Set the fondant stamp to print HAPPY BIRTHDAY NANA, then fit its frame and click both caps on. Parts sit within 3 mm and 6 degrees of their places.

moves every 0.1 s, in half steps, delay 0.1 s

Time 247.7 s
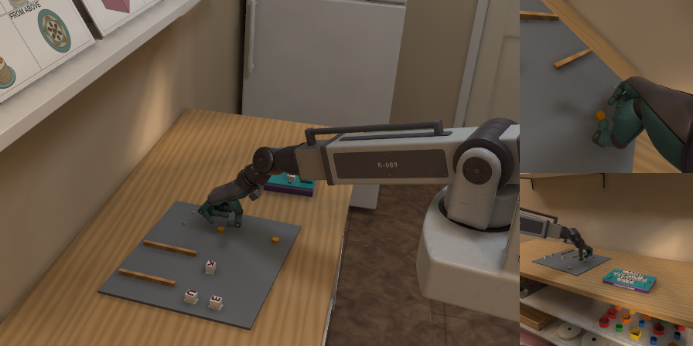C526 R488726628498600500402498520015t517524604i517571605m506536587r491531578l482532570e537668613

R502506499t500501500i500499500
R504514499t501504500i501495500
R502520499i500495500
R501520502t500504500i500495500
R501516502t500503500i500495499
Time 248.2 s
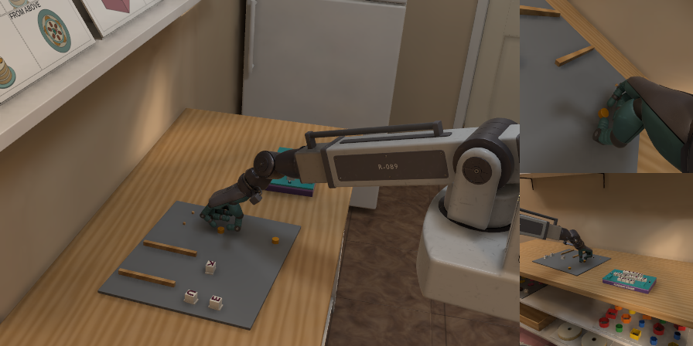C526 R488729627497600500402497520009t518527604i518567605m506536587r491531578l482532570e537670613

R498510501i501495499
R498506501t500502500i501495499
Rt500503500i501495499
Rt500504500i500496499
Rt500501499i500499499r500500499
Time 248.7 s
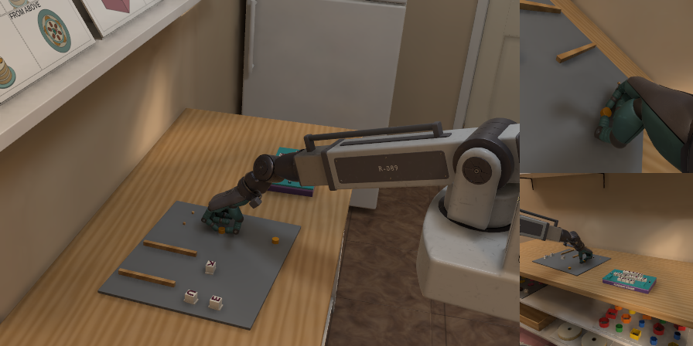C526 R488731628498600500402497520002t517531604i519560604m506536587r491531578l482532570e537672613

Rt501502498i501497498m500498496r500499496l501500497
Rl502499496
Rt500504499i500495498m500498496r500499496
Ri500495498m500498496r500499496l501499496
R500494500m500498496r500499496l501499496
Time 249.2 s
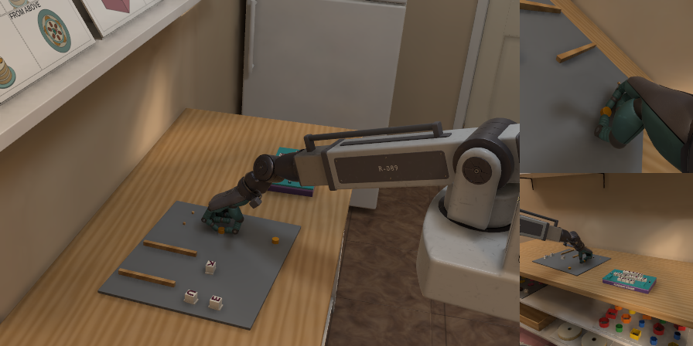C526 R488730628498600500402498520000t518532604i519561604m506534582r491530574l483531565e537672613

R500482500t500502498m500499496r500499496
R499464503m500499496r500499496l501500497
R500450506m500499496r500499496
R504446518499502498500
R507444531499506498500m500500497r500500496l500501499
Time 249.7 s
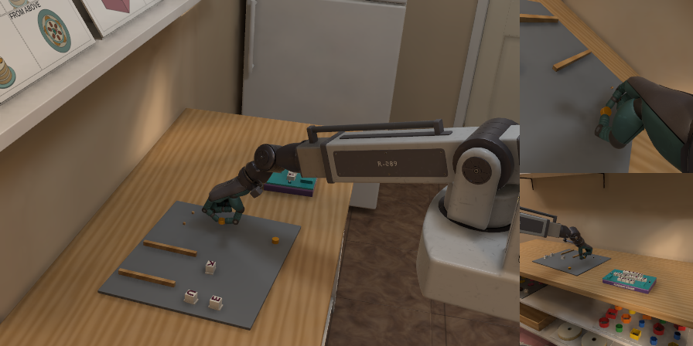C526 R489721629498600500402498521000t518533604i518561604m506532576r492529569l484530560e538664614

R512452551500508500500
R519466572500510500500
R523482583500510500500
R523494583500512500500m500500499r500500497
R521500575500512500500
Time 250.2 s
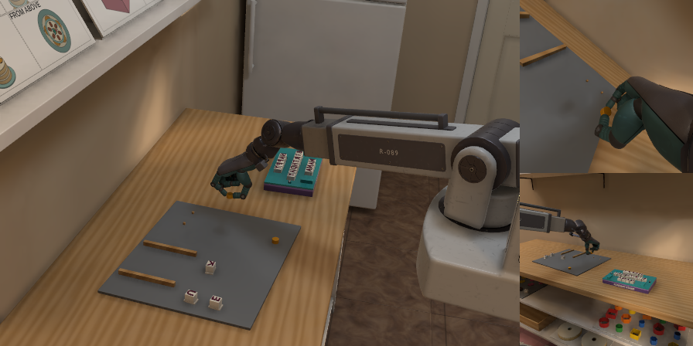C526 R494713647498600500404498529000t518533604i518561604m507533574r492529567l483531559e541657627

R517502566502510499500
R514506550502506499500
R508508535502504499500
R506508521
R502504510500502500500
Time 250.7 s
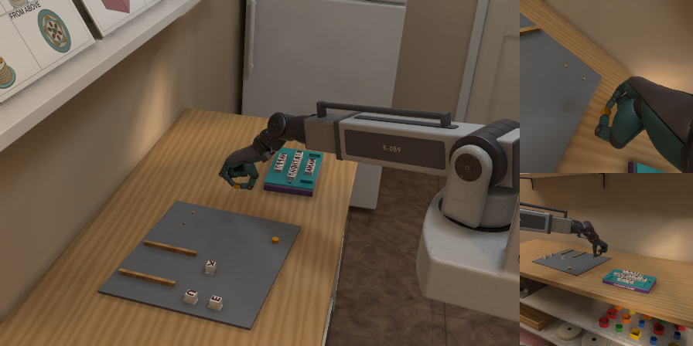C526 R497714659498600501406498535000t518533604i518561604m507533573r492529566l483531559e543659636

hold
hold
hold
B497495500
B492485500
B486475500
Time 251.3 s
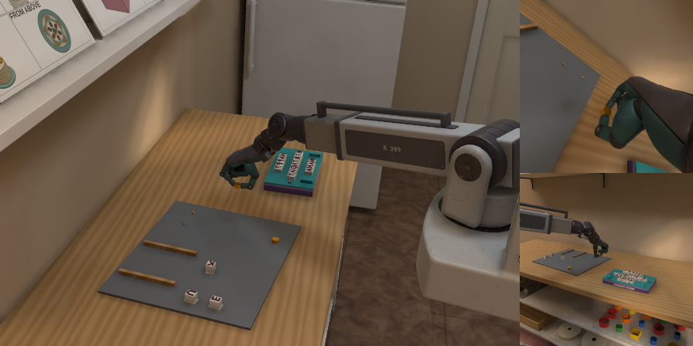C526 R498714660498600501406498535000t518533604i518561604m507533573r492529566l483531559e545659638

B481466500
B476459500
B474455500
Rt498502498 B474454500
B475454500
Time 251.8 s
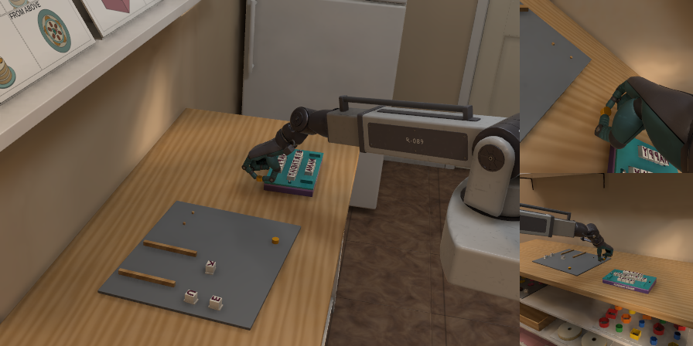C526 R517714675498600501406498535000t518533604i518561604m507533573r492529566l483531559e564659653

B476458500
B480464500
B484473500
B490483500
hold
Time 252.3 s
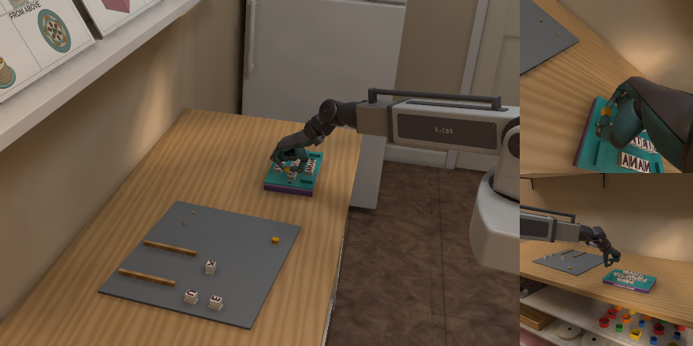C526 R534714689498600500406498535000t517533604i518561604m507533573r492529566l483531559e580659665

hold
hold
R500502500
R501506502
R499512503
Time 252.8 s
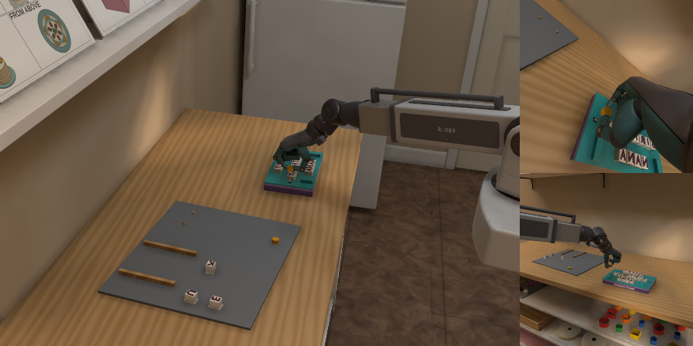C526 R534714689498600501406498535000t517533604i518561604m507533573r492529566l483531559e580659665

R499514503
R498512501
R498512501
R498512501
R499512503
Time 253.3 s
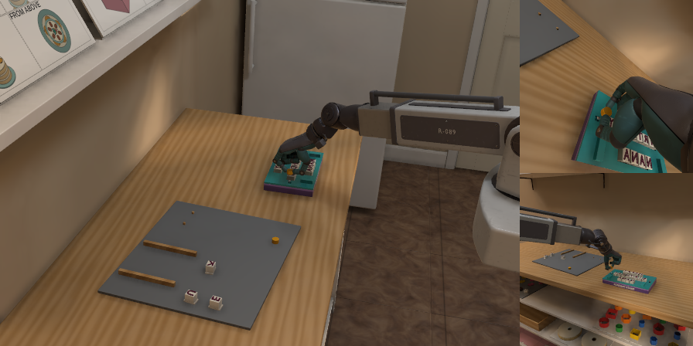C526 R534718689498600501406498535000t517533604i518561604m507533573r492529566l483531559e579662666

R499512503
R499512503
R498512501
R498512501
R498512501t501502499
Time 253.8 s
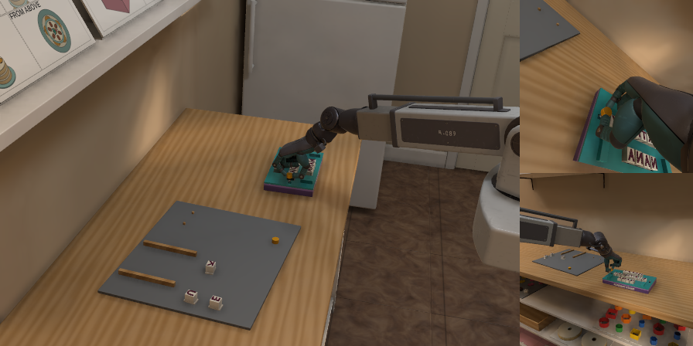C526 R534721689498600501406498535000t517533604i518561604m507533573r492529566l483531559e579665666

R500512500
R500510500
R498510501
R498508501
R498508501
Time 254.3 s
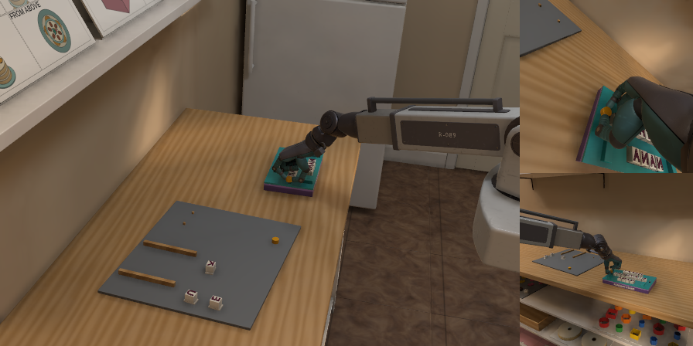C526 R534723689498600501406498535000t518533604i518561604m507533573r492529566l483531559e579667666

R499506503
R499504503
hold
hold
R498492501
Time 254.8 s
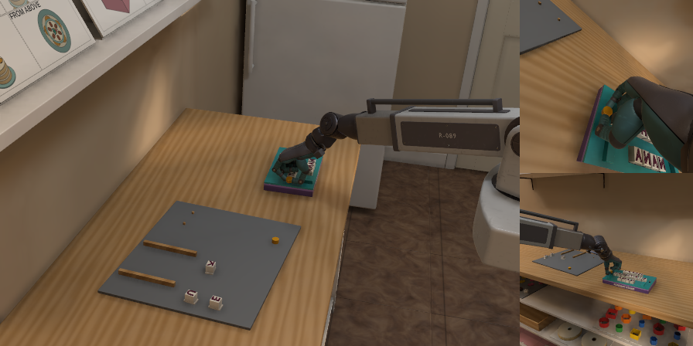C526 R534724689498600501406498535000t518533604i519560604m507533573r492529566l483531559e579667666

R500482500
R500480500
R501484502
hold
R498498501
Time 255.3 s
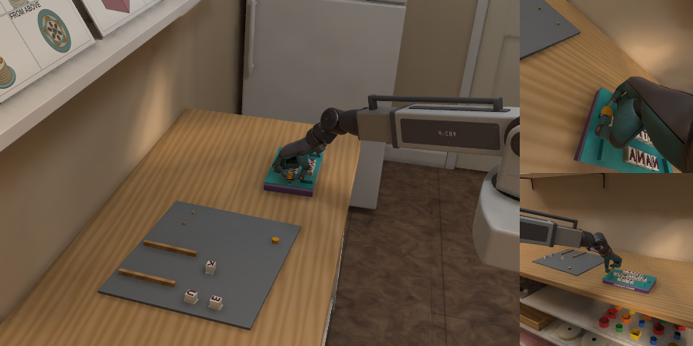C526 R534720689498600501406498535000t518533604i519561604m507533573r492529566l483531559e579664666

R498500501
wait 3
R500500500
R501500502
hold
hold
Rt499502498
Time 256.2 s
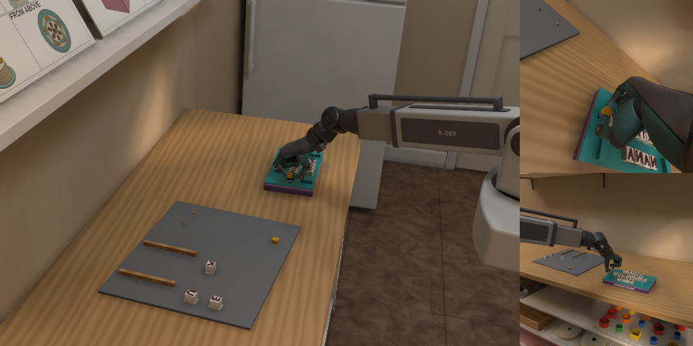C526 R534720689498600501406498535000t518533604i519561604m507533573r492529566l483531559e580664666

R500502500
R500504500494500502500
R499506503485500505500
R499508504483500506500
R499510504485500505500
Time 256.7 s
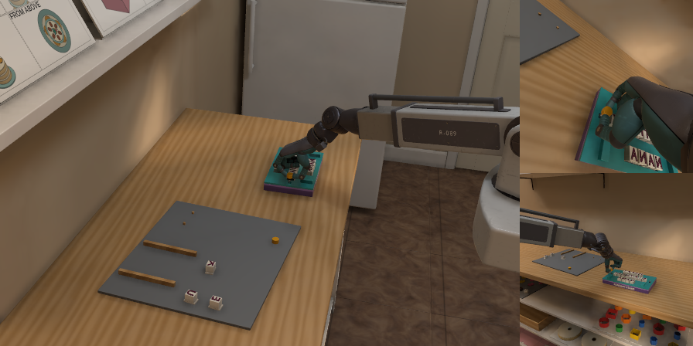C526 R534721689495600493406498535000t517533604i519561604m507533573r492529566l483531559e581665670

R499512503491500503500
R498512501
R500510500
R500510500
R499510503
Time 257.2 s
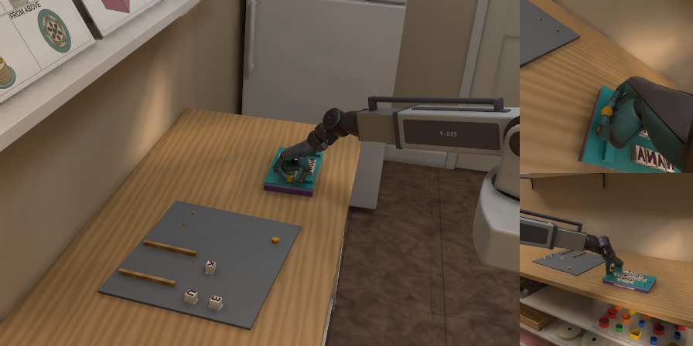C526 R534724689494599489406498535000t517533604i519561604m507533573r492529566l483531559e581668671

R498508501
R500506500
hold
hold
Ri501497499
Rt500500499i500499500r500500499l501500500
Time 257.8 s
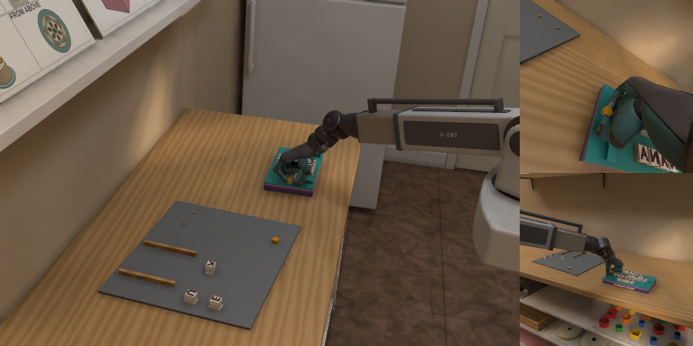C526 R534725689494599489406498535000t517533604i519561604m507533573r492529566l483531559e581669672

Rt500499500i500501500r500499500l499500500
Rr499500500l500500501
Rt500499500r500501500l500500501
Rt500498500i500501500r500501500l501500500
Rt500496501i499503500
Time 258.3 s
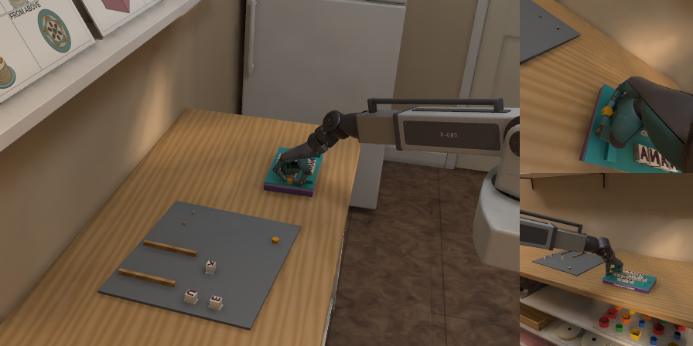C526 R534725689494599489406498535001t517532604i518562605m507533573r492529567l482531559e581669672

Rt499492502i499507500m500501503r500500503l500500503
Rt499492502m500500506r500501507l500500506
Rt499493501m500500507r500501507l500501506
R498502501t500495500i500501500m500500507r499501506l500502505
R498496501t500497500m500501505r499501504l500501506
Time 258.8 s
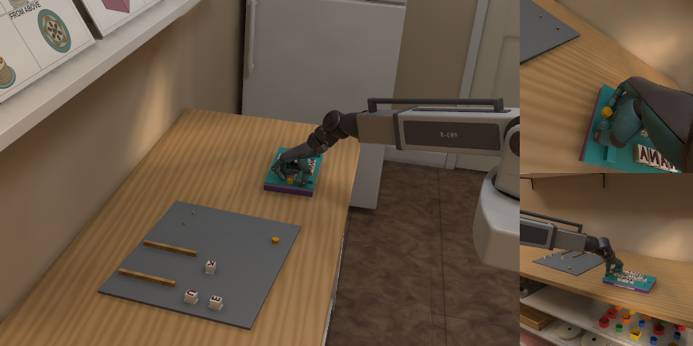C526 R534725689494599489406498535012t517524604i517569605m507533579r492530574l482531564e581669672

R500490500r500501503
R503486501t500502500m500501502l500500504
R506484500t501504500m500501502
R515486499m500501502
R520490497m500501502
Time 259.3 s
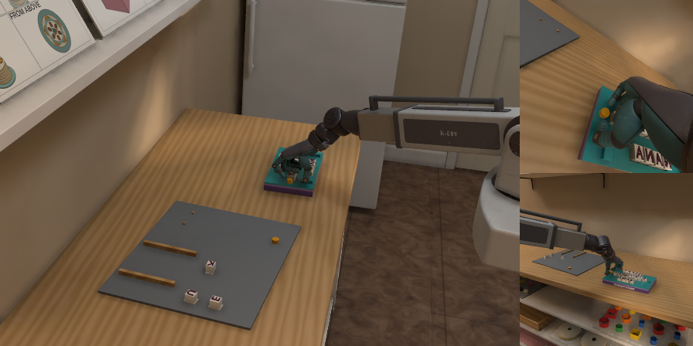C526 R535722689494599489406498535012t517525604i518569605m507534584r492531578l482532570e583666671

R520496497m500501502
R516500496m500502501
R508504499
R503508501m500501501
R498510501
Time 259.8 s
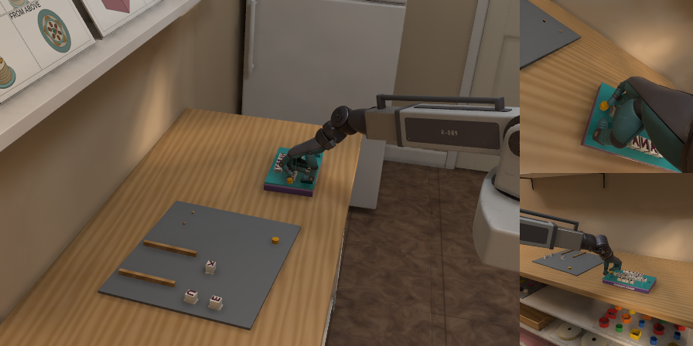C526 R539721689493599489406498535011t518526604i518569605m507536586r492531578l482532570e586666670

R498510501
R498510501i500500501
R498514501
R500516500499500498500
R500520500i499501503
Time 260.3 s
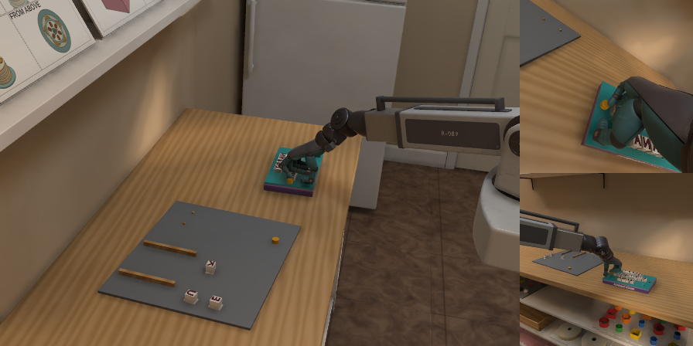C526 R539723689493599489407497536010t518526604i518568603m507536587r492531578l482532570e586667670

R500522500
R502524499
R502528499i498502505
R502530499i498503506
Ri498504508
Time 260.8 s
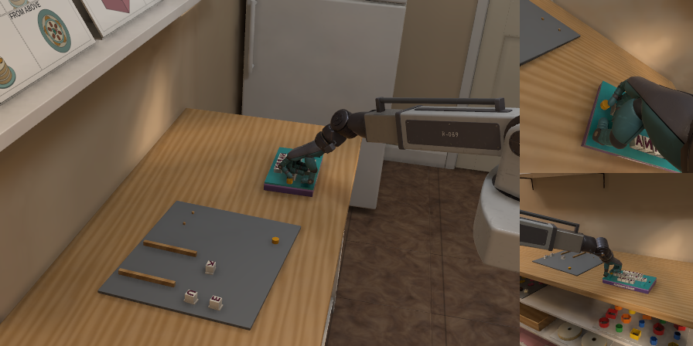C526 R539724689492599489407496536010t518526604i518566601m507536587r492531578l482532570e585668671

hold
Ri498505509
Ri497506510
Rt499498500i497510510
R505516496
R505502496i496511509
R501482496i497511507
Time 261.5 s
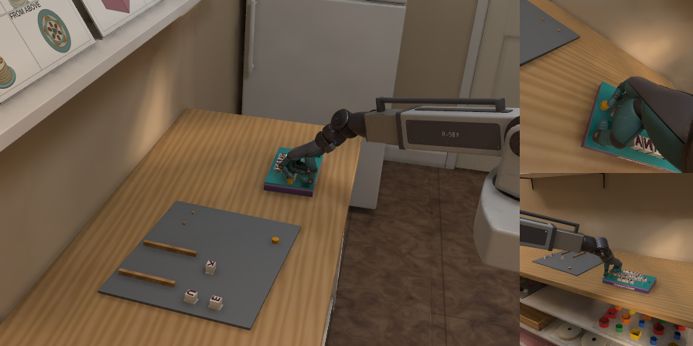C526 R539722689492599489407496536012t517525604i518568605m507536587r492531578l482532570e586667670

R496464489501496496500
R487460458501488497500i499503499
R482468426503478497500i501496496
R477482406506474498500i501494495
R474492399504472499500i501496496
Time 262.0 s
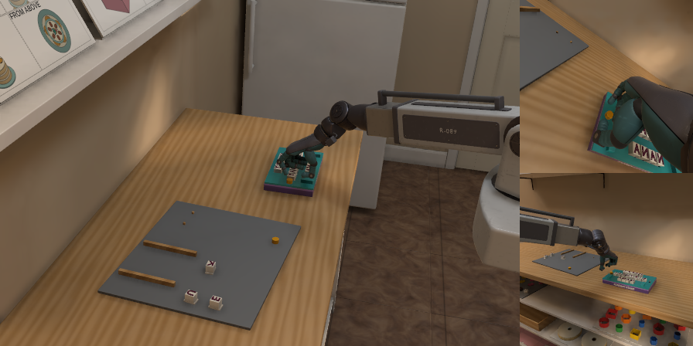C526 R537714678496599490403498525016t517524604i516574608m507536587r492531578l482532570e583659660

R473498395504470499500
R473500395504470499500
R472502393504470501500
R472502393504470501500
R474504397504470501500
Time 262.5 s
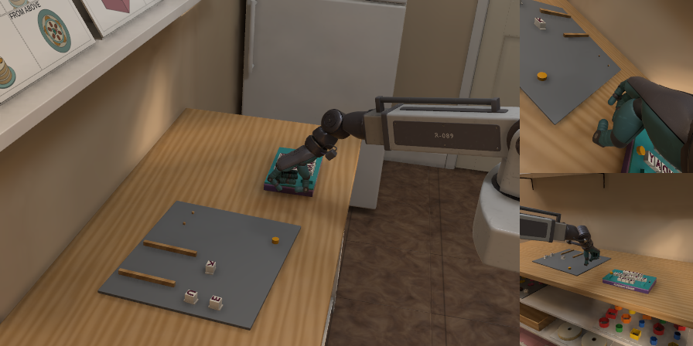C526 R530714650498600495400498498014t517524604i517572605m507536587r492531578l482532570e578658641

R474508399503472501500
R477514406503474501500
R478520416503476501500
R483526434501480502500
R487530452501486502500
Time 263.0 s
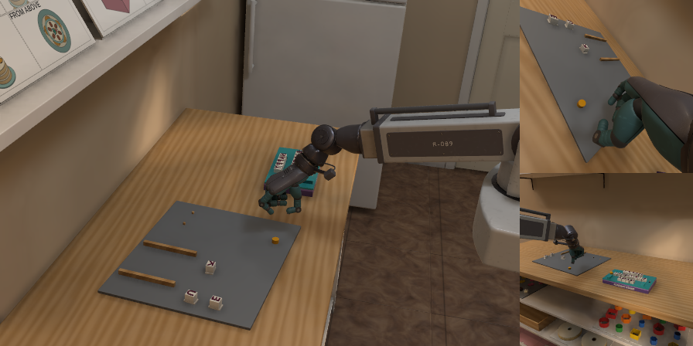C526 R525716627499600499403499476014t517524604i517572605m507536587r492531578l482532570e573660627

R489532470501492502500
R494532483500494500500
R498528494
R498520501
R499512503
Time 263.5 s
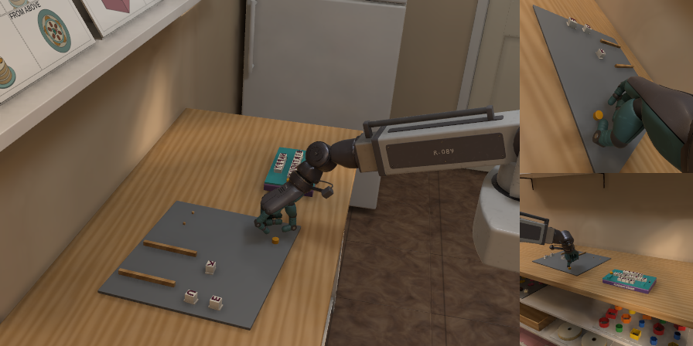C526 R523725618498600500405498468014t517524604i517572605m507536587r492531578l482532570e571667623

hold
hold
hold
R500506500t500502500i500497500
R501514497t501503500i501495500
R500518500t501503500
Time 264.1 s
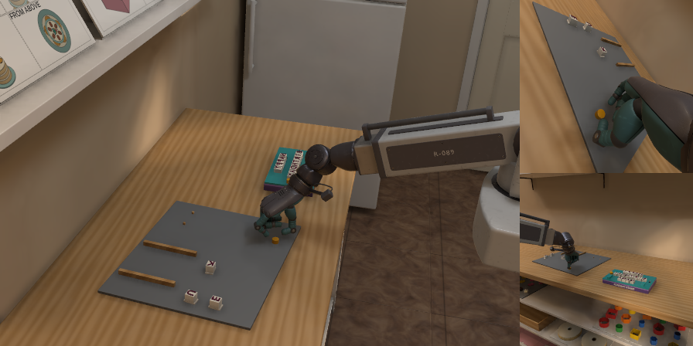C526 R523727618498600499405498468013t517525604i517570605m507536587r492531578l482532570e571668622

R498518501t501503500i501495500
R499516503t500503500i500495500
R501512502i500495499
Rt500503500i501495499
R498502501t500503500i501495499
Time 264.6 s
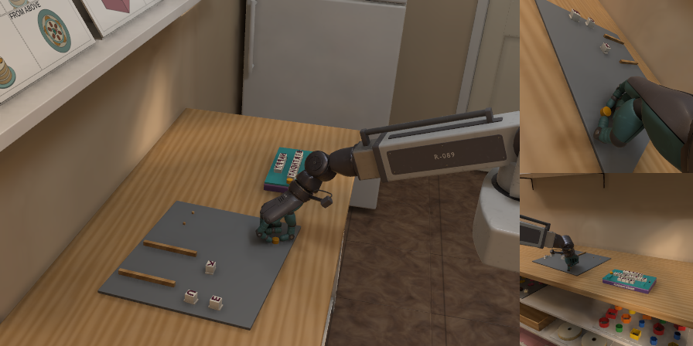C526 R523731618498600499405498468004t518530604i518562605m507536587r492531578l482532570e571671622

Rt500503500i501495499
Rt500501499i500498499m500500499
Rt500503498i500497498m500498496r500499496l501500497
Rl501499496
R501498502t500505498i501495497m500498496r500499496
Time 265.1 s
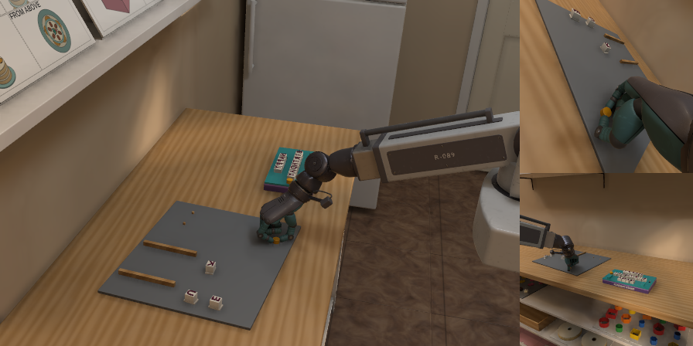C526 R523731618498600499405498468001t518532604i519560604m507535585r492531576l483532568e570671622

R501480502t500504498m500498496r500499496l501499496
R500460506m500498496r500499496l501499496
R504444528500502500500m500499496r500499496l501500496
R509438554500504500500m500499496r500499496l501500497
R514448586500508500500t500502498m500499496r500499496
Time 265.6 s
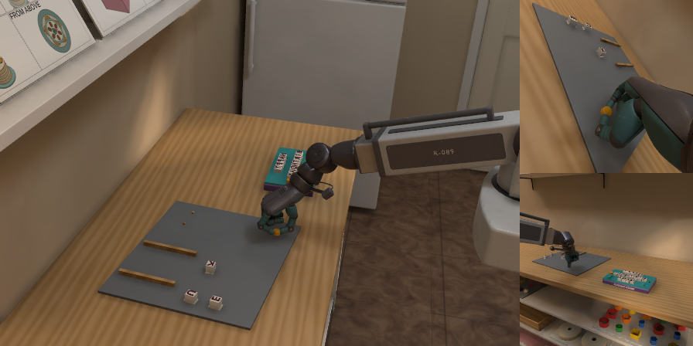C526 R524721622498600500405498469000t518533604i518561604m507533579r492529571l483531562e572662626

R518464610500510500500m500500497r500499496l500500498
R519480625500510500500
R521490630500510500500m500500498r500500497
R522496637500510500500
R522500637501510497500m500500498
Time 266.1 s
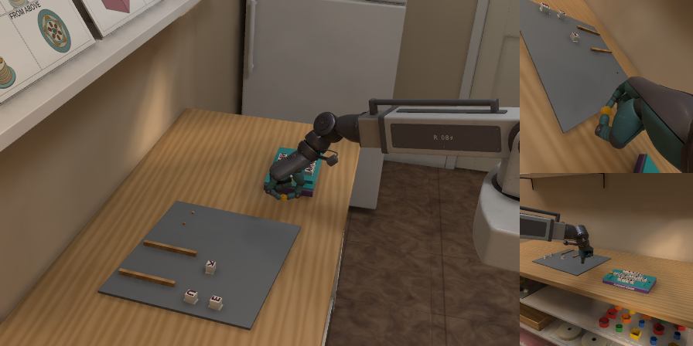C526 R529714652497600499403497477000t518533604i518561604m507532574r492528567l483531559e576658651

R522502637501510497500
R523502636502512499500
R523502636502512499500
R522502637502510499500
R522502637502510499500
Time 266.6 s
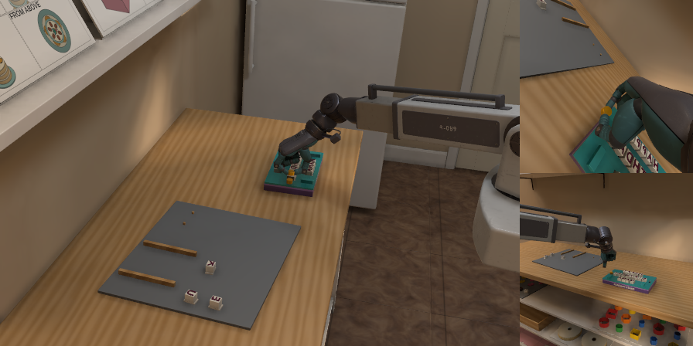C526 R534714684498600499401498486000t518533604i518561604m507532573r492529567l483531559e579659675

R523500636502512499500
R523500634502512499500
R520502633502510499500
R519506623500508500500
R518510610500508500500
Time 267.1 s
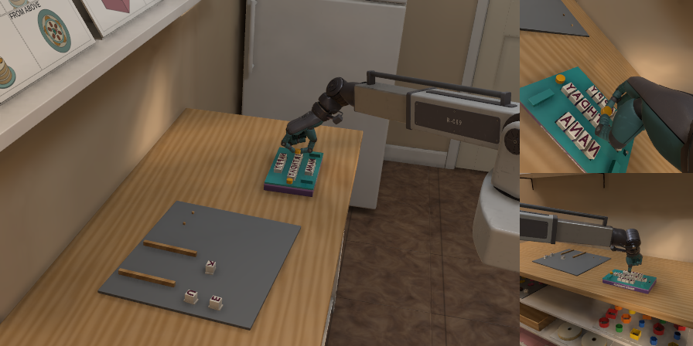C526 R541714724498600499400498496000t518533604i518561604m507532573r492529567l483531559e583660711

R515516590502508499500
R509522567502506499500
R507526542502504499500
R502524523
R501514508
